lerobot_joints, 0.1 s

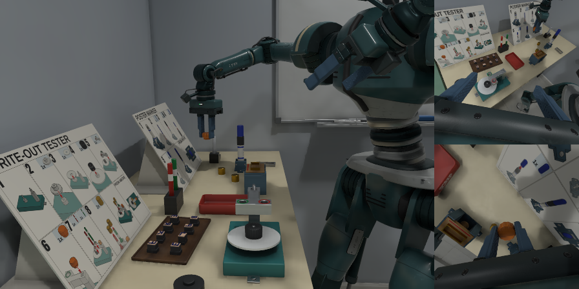R joints 59 101 -72 113 -90 76 -16, 307 -492 178, 0 -1 -100, 49 -87 1, 31. L joints 32 54 -4 141 -79 81 -10, 321 133 370, 24 -76 -61, -97 -25 -6, 110. Torso joints 458. Base. Camera 804 661 402, -41 -89 -20, -90 43 -3
{"right_j1.pos": 59.0, "right_j2.pos": 100.9, "right_j3.pos": -72.4, "right_j4.pos": 113.2, "right_j5.pos": -90.4, "right_j6.pos": 75.9, "right_j7.pos": -15.7, "right_grip.pos": 28, "left_j1.pos": 32.3, "left_j2.pos": 54.4, "left_j3.pos": -4.4, "left_j4.pos": 141.4, "left_j5.pos": -78.8, "left_j6.pos": 80.8, "left_j7.pos": -9.8, "left_grip.pos": 100, "t1.pos": 457.6, "forward.pos": 0.0, "left.pos": 0.0, "turn_left.pos": 0.0}

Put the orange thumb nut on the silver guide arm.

{"right_j1.pos": 59.9, "right_j2.pos": 94.3, "right_j3.pos": -68.0, "right_j4.pos": 117.1, "right_j5.pos": -91.9, "right_j6.pos": 82.2, "right_j7.pos": -11.6, "right_grip.pos": 0, "left_j1.pos": 32.3, "left_j2.pos": 54.4, "left_j3.pos": -4.5, "left_j4.pos": 141.4, "left_j5.pos": -78.8, "left_j6.pos": 80.8, "left_j7.pos": -9.8, "left_grip.pos": 100, "t1.pos": 457.6, "forward.pos": 0.1, "left.pos": -0.1, "turn_left.pos": 0.0}
